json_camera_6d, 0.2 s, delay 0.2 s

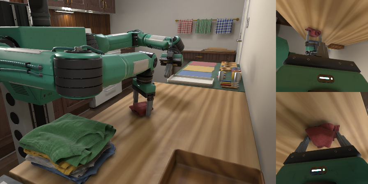R 17 65 837, -7 90 42, -52 -39 76, 96. L 142 -86 945, -33 83 -46, 91 13 -40, 0. Base. Camera 352, -1 -95 -32
{"right": {"position": [0.017, 0.065, 0.837], "rotation": [-0.854, 0.168, -0.492, -0.516, -0.394, 0.761], "gripper": 0.096}, "left": {"position": [0.142, -0.086, 0.945], "rotation": [0.273, 0.546, 0.792, 0.905, 0.133, -0.403], "gripper": 0.000}, "base": [0.000, 0.000, 0.000]}

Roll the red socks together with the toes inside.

{"right": {"position": [0.017, 0.069, 0.838], "rotation": [-0.854, 0.166, -0.493, -0.514, -0.410, 0.753], "gripper": 0.096}, "left": {"position": [0.142, -0.086, 0.945], "rotation": [0.273, 0.546, 0.792, 0.905, 0.133, -0.403], "gripper": 0.000}, "base": [0.000, 0.000, 0.000]}
